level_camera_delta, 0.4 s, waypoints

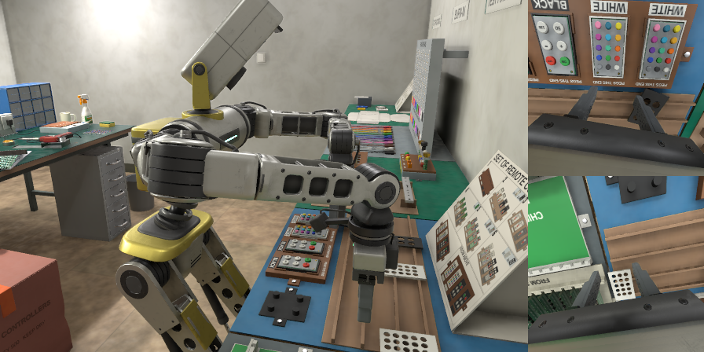R 165 415 591, 0 100 0, 23 0 97, 56. L 191 441 1002, 0 100 -1, 44 1 90, 64. Base. Camera 1300, 0 30 95, 100 1 0

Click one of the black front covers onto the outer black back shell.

L567518556500516500500 B500500500
